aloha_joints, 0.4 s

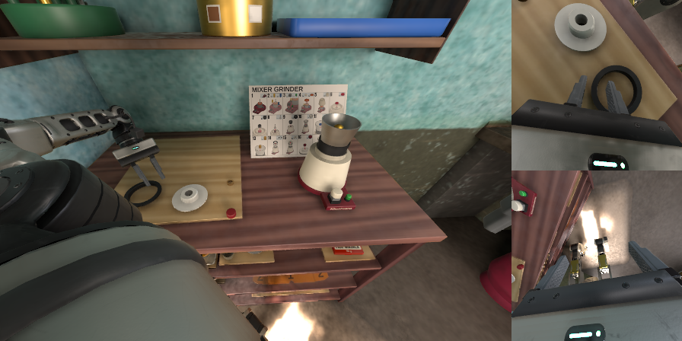R joints 119 42 -94 110 -64 97 -111, 377 -145 257, 0 0 -100, 0 -100 0, 110. L joints 100 109 -114 73 -60 99 -130, 181 564 47, -4 -60 -80, -100 6 0, 36. Torso joints 375. Head 42 42. Camera 103 56 435, 56 50 -66, 66 -75 0
[1.742, 1.897, -1.988, 1.266, -1.053, 1.734, -2.273, 0.33, 2.081, 0.725, -1.646, 1.912, -1.122, 1.690, -1.940, 1.00, 0.375, 0.725, 0.725]

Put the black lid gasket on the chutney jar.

[1.736, 1.875, -2.059, 1.245, -1.024, 1.675, -2.310, 0.33, 2.081, 0.725, -1.646, 1.912, -1.122, 1.690, -1.940, 1.00, 0.375, 0.722, 0.725]
